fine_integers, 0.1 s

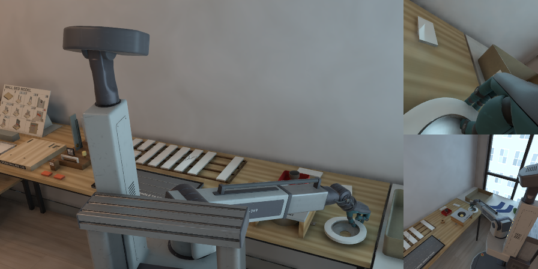R 564 -536 33, 5 -5 -100, 69 -72 7, 19, tips 14 36 123, 24 70 124, 6 71 124, -8 29 70, -16 30 60. Base. Camera -1056 -376 1196, 87 25 -43, 25 -97 -6
56384,-53590,3282,28527,11525,360,1942,1381,3633,12285,2393,7023,12363,586,7126,12364,-804,2887,6959,-1635,3007,6007,0,0,0

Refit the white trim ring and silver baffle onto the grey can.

56409,-53623,3103,28444,11490,397,423,1914,6991,10495,2126,4865,11848,560,5311,11684,-804,2787,6559,-1639,3067,5872,14,-3,0
